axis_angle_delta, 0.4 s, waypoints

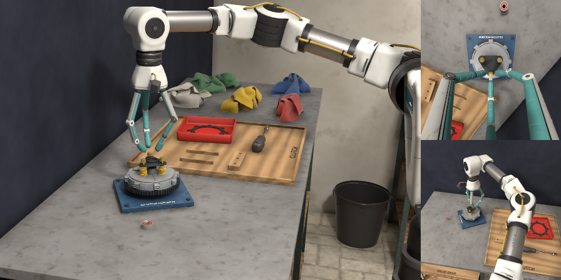R 675 -17 120, 0 0 -100, 100 -4 0, 24, tips 0 -19 199, 15 9 199, -16 9 199. Base. Camera 274 1241 609, 18 -92 -34, -98 -20 2

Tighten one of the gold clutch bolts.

position: 0.0 0.0 -0.3; rotation: 0.02 0.02 -1.00 7.8; gripper: 1.3; thumb: 0.0 0.7 -0.2; index: -0.7 -0.4 -0.2; middle: 0.7 -0.4 -0.2
